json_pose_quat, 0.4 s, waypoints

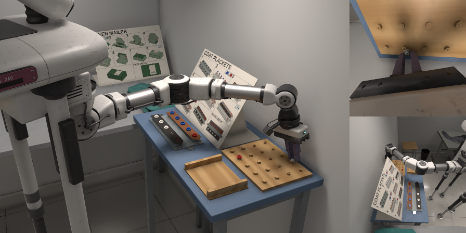R 791 -434 32, 11 -21 -97, 20 96 -19, 17. Camera -254 -898 741, 63 63 -46, 70 -71 -1
{"arm": {"position": [0.791, -0.434, 0.032], "rotation": [0.064, 0.094, 0.988, -0.100], "gripper": 0.017}}

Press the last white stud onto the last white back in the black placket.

{"arm": {"gripper": 0.000}}
